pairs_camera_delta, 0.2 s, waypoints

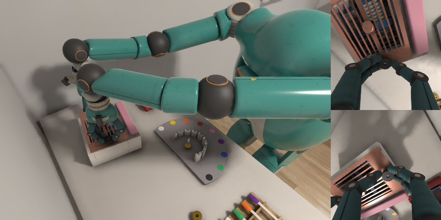R -269 -7 765, -2 72 70, 7 -70 72, 17, tips 0 -17 145, 12 12 145, -12 24 148. L -186 89 667, -2 72 70, 100 -2 5, 21, tips 0 20 146, 12 -17 147, -12 -21 147. Base. Camera 629, 2 -72 -69

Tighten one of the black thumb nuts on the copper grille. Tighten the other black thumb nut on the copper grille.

R: position x=+0 y=+0 z=+0 rotation rx=-0.1 ry=+0.1 rz=+0.1 grip=+7 thumb thumb_x=+0 thumb_y=-5 thumb_z=+0 index index_x=+0 index_y=+7 index_z=+0 middle middle_x=+0 middle_y=+2 middle_z=+0 | L: position x=+0 y=+0 z=+0 grip=+7 thumb thumb_x=+0 thumb_y=+4 thumb_z=+0 index index_x=+0 index_y=-5 index_z=+0 middle middle_x=+0 middle_y=-4 middle_z=+0 | base forward=+0 left=+0 turn_left=+0.0
